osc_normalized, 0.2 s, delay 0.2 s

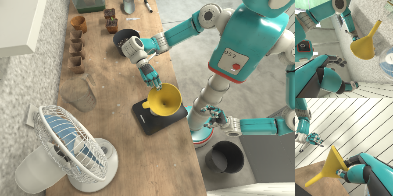R 363 -160 231, 12 52 -84, 40 75 52, 0, tips 10 27 82, 15 36 83, 4 36 82, -6 27 37, -14 28 34. L 345 27 181, 84 -37 40, 55 64 -54, 40, tips 10 -6 82, 15 -56 83, 4 -56 83, -6 -27 44, -14 -26 40. Camera 621 9 738, -35 -30 -89, -60 80 -3

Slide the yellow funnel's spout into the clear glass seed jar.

[-0.027, -0.101, -0.029, 0.055, -0.105, 0.004, 1.00, 0.000, 0.000, 0.000, 0.000, 0.000, 0.000, 0.000, 0.000, 0.000, 0.000, 0.000, 0.000, 0.000, 0.000, 0.000, 0.009, 0.051, 0.020, -0.044, 0.041, -0.002, -0.29, 0.000, 0.000, 0.000, 0.000, 0.000, 0.000, 0.000, 0.000, 0.000, 0.000, 0.000, 0.000, 0.000, 0.000, 0.000]
